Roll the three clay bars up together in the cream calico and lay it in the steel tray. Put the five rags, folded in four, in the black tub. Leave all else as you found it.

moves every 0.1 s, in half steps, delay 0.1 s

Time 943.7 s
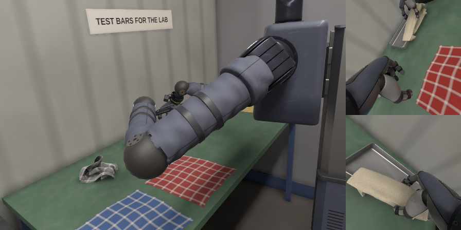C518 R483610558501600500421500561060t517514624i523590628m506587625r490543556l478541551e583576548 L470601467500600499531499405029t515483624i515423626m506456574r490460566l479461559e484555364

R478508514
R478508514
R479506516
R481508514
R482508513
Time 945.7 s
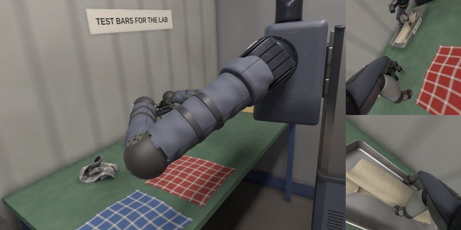C518 R467624570500600500421500561060t517514624i523590628m506587625r490543556l478541551e566571542 L470601467500600499531499405029t515483624i515423626m506456574r490460566l479461559e484555364

R498502501
hold
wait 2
R500502500
R500504500
Rt499512499i500501500m500489499r500499502l500499501
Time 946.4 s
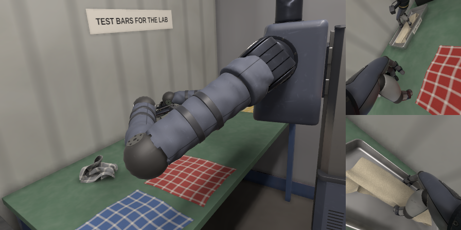C518 R467625570500600500421500561060t517514624i523590628m506587625r490543556l478541551e565571541 L470601467500600499531499405029t515483624i515423626m506456574r490460566l479461559e484555364

Rt499497501i500503499m500499500r500499503l501499503
Rt498486500i501505498m500507500r500498508l501498507
Rt499484500m500509500r500498507l501499505
Rt499488499
Rt500496499i500501499r500500502l500500502
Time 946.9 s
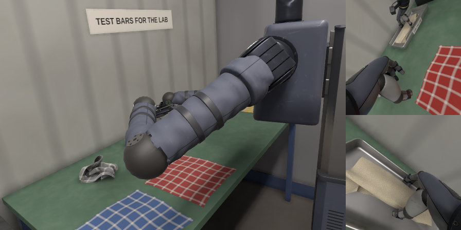C518 R467625570500600500421500561077t515502625i524595626m506593626r490541563l479539557e565571541 L470601467500600499531499405029t515483624i515423626m506456574r490460566l479461559e484555364

R500500500r500500502
Rl500500502
R502500499
hold
Rm500501499
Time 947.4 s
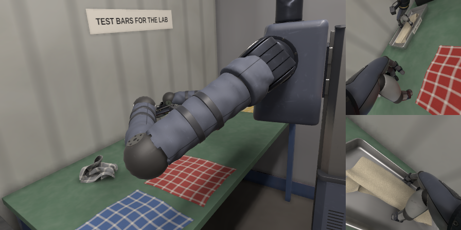C518 R467625570500600500421500561083t515498624i524595625m506596626r490540566l478539559e566571541 L470601467500600499531499405029t515483624i515423626m506456574r490460566l479461559e484555364

Rm500500499
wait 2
R501488502m500500501
R503476500
R502466499
R502462499
R500458500
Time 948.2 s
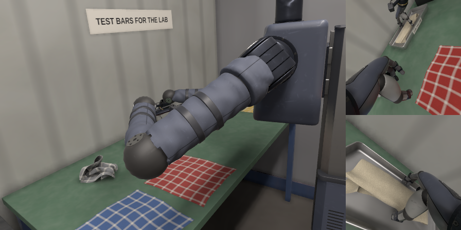C518 R467621570500600500421500561083t515498624i524595625m506596626r490540566l478539559e566571542 L470601467500600499531499405029t515483624i515423626m506456574r490460566l479461559e484555364

R502458499e505486516
R510458490500496500500
R523458480500494500500
R538456467500488500500
R547456460499484498500
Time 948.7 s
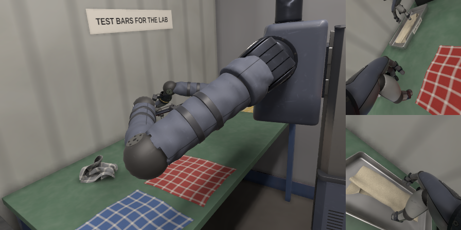C518 R469609568500600501420499559083t515498624i524595625m506595626r490540566l478539559e570569546 L470601467500600499531499405029t515483624i515423626m506456574r490460566l479461559e484555364

R554462455499482498500
R554472452499482498500
R555482454499480498500
R555488456499478498500
R556492455497478500500
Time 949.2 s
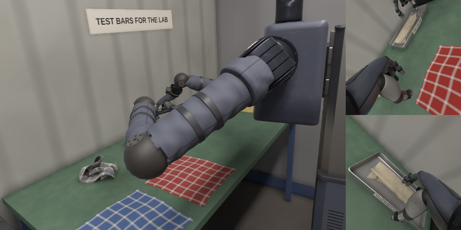C518 R483600556500600501411500545083t515498624i524595625m506595626r490540566l478539559e583572551 L470601467500600499531499405029t515483624i515423626m506456574r490460566l479461559e484555364

R560494453497476500500
R558496454500476500500
R553496458500478500500e548494514
R544498465499482498500e538492514
R532498473499486498500
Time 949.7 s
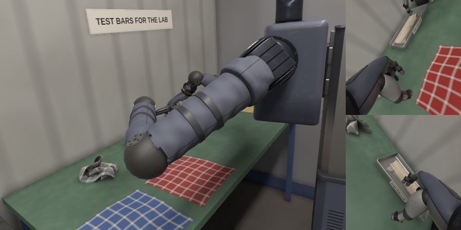C518 R498598544499600501403499526083t515498624i524595625m506595626r490540566l478539559e598573555 L470601467500600499531499405029t515483624i515423626m506456574r490460566l479461559e484555364

R516500485
hold
hold
R500500500
Rt500499500i499501500m500494499
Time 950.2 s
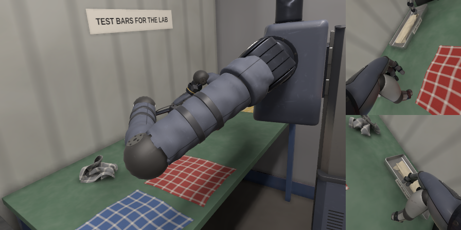C518 R503598540500600500402500520083t515498624i524595625m506595626r490540566l478539559e601572556 L470601467500600499531499405029t515483624i515423626m506456574r490460566l479461559e484556364

Rt500496500i496505500m499472491
Rt500492499i493508499m499458474
Rt500492499i493508498m500461458
Rt500494499i497505499m500478463
Ri497502499m501493481
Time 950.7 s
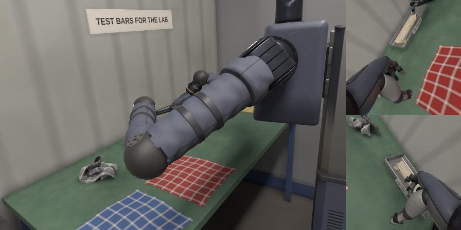C518 R503598540500600500402500520072t515489623i517605624m505548590r490540566l478539559e601572556 L470601467500600499531499405029t515483624i515423626m506456574r490460566l479461559e484556364

Ri499500500m501498491
Rm500499495
hold
hold
hold
B500500503
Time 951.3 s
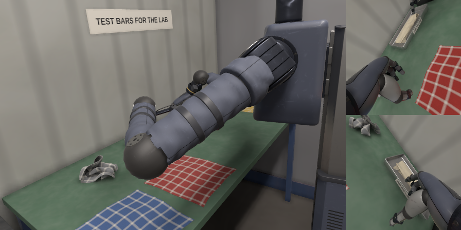C518 R503598540500600500402500520072t515488623i515605624m506544574r490540566l478539559e601572556 L470601467500600499531499405029t515483624i515423626m506456574r490460566l479461559e484556364

B500500514
B500500531
R498500497 B500500548
L498500494 B500500558
B500500560
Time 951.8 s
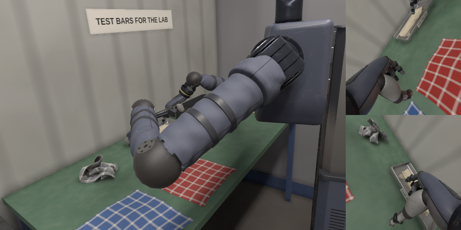C518 R492598530500600500400500509072t515488623i515605624m506544574r490540566l478539559e591572556 L467601454500600499541499409029t515483624i515423626m506456574r490460566l479461559e490556355

R499498498 B500500553
B500500540
R502500503 B500500521
L501500504
R504500505
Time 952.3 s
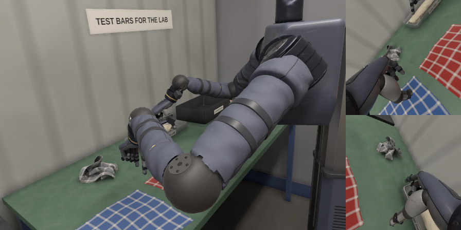C518 R479598513500600500400500495072t515488623i515605624m506544574r490540566l478539559e570572553 L466601434500600500554500416029t515483624i515423626m506456574r490460566l479461559e506555338

L501500504
hold
R499500498
hold
R500500500
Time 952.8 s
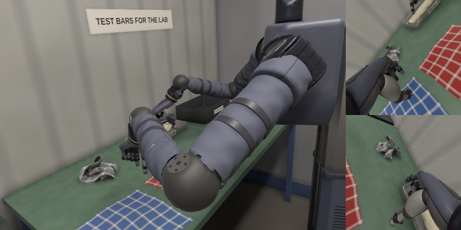C518 R479598514500600500400500495072t515488623i515605624m506544574r490540566l478539559e571572554 L466601435500600500553499415029t515483624i515423626m506456574r490460566l479461559e505556339

hold
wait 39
R500496500 L500496500
R500484500e500484500 L500484500e500484500
R500466500e500466500 L500466500e500466500
R500454500e500456500 L500454500e500456500
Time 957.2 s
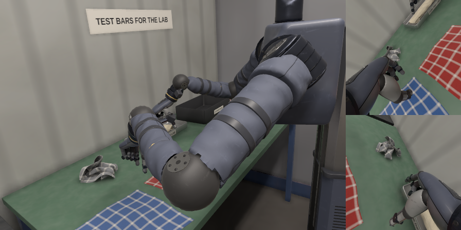C518 R479597514500600500400500495072t515488623i515605624m506544574r490540566l478539559e571571554 L466599435500600499553499415029t515483624i515423626m506456574r490460566l479461559e505554339

R502454499e500456500 L502454499e500456500
R502460499e500458500 L500460500e500458500
R500472500e502468499 L500472500e500468500
hold
hold
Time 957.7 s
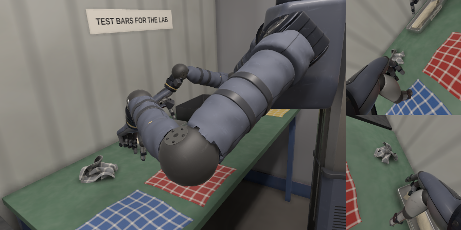C518 R480586514500600500400500495072t515488623i515605624m506544574r490540566l478539559e571560554 L466588435500600500553500415029t515483624i515423626m506456574r490460566l479461559e505543339

hold
hold
hold
hold
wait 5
R516506488500496500500t500513502i500486502 L512506499500506500500t500498500i500502500
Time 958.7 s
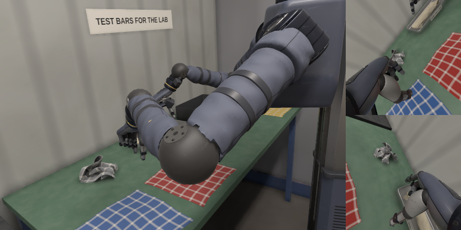C518 R479586514500600500400500495072t515488623i515605624m506544574r490540566l478539559e571560554 L466588435500600499553499415029t515483624i515423626m506456574r490460566l479461559e505543339

R534514475500492500500t500517502i500483502 L522512496500512500500t501489499i501511498m500500499r500500499l500500499
R546518468500488500500t500514501i500485501 L531516494500516500500t500496500i500504500m501500500r500499500l500500501
R551520464500488500500t500510500i500489500 L535518494500520500500t500492499i500509499m500500499l500499500
R557524460500486500500t500510500i500490500 L537520492500522500500t501482495i502518495m500500497r500500498l500499498
R561526454500484500500t500511500i500489500 L540522493500524500500t500496499i500504499m499500500r500501500l500500499
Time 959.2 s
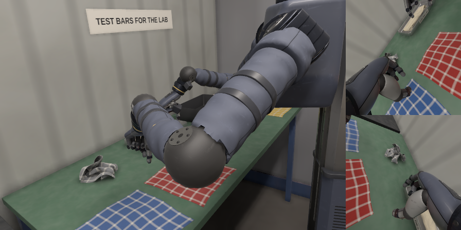C518 R490590506500600500401500486042t515507625i515584626m506544574r490540566l478539559e577561554 L473592434500600499541499409015t515474624i516433625m506456573r490459566l479461559e507543337

R564528452500484500500t500510500i500489500 L544524492500524500500t499507502i499492502m500500502r500500501l500501501
R568528451499484498500t500509500i500495500 L546524491502526499500t499512503m500500502l500500501
R570528450499482498500t500498499i500497499 L546524491502528499500l500500501
R570530450500482500500t501508498i501488497m500500499r500500498l501500499 L546526491500526500500
R567530450500482500500t500503500i499498500m501500500r501500500l501500500 L547528490500526500500
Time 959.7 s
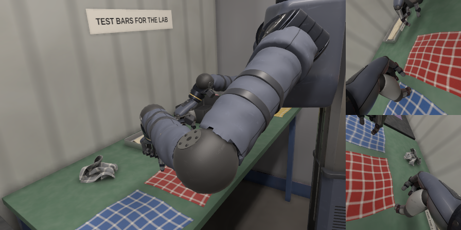C518 R508597493500600500404500471026t515517624i516573625m506544574r490540566l478539559e588563555 L485598431500600500518500402019t515477624i515429626m506456574r490460566l478461559e511543332

R567530450500482500500t500504501i499501501 L547526490500528500500
R566530451499482498500t500507499i500495499m500500499r500500499 L546526491500526500500
R562528456499482498500t500501500i500501500m499500500r499500500 L546524491500524500500
R557526460500482500500t500499500 L543524490499524498500
R551526462500484500500m500500501r500500501 L541524492500524500500
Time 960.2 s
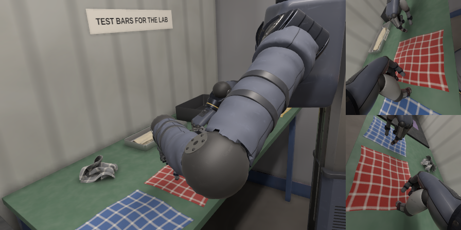C518 R525605480500600500411500455016t515525624i515568625m506543573r490540566l479539559e598566553 L497606429499600500494500400020t515477624i515429626m506456574r490460566l478461560e514543330

R547524462500484500500 L541524492500522500500
R545524464500484500500 L540524490500522500500
R544526465499484498500 L540524490502522499500
R542526466499484498500 L543526490500522497500
R539524468500484500500 L540524490499520498500
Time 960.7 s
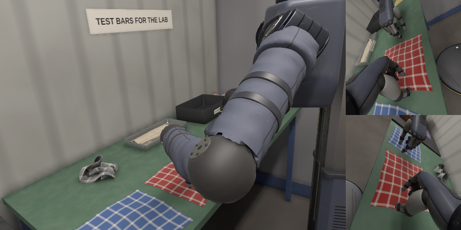C518 R538612470500600500419500442020t515523624i515571625m506543574r490540566l479539559e604568550 L508612426500600500473500404020t515478624i515429626m506456574r490460566l478461560e516545329

R536522471500486500500 L537522490500518500500
R528518477500488500500 L530518493500516500500
R521512482500490500500 L524514495500512500500
R512508489
L504502499500502500500
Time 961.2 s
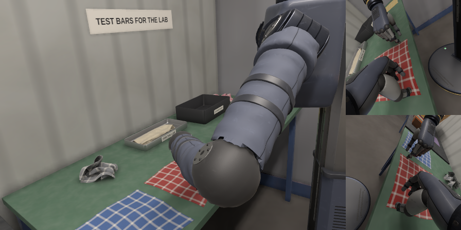C518 R546617464500600500426500433020t515523624i515571625m506543574r490540566l479539559e607569547 L517617424500600500460500409020t515478624i515429626m506456574r490460566l478461560e517546329

hold
hold
R500508500 L500508500
R499518498 L499518498
R499524496 L499526498
R498528494 L499528498
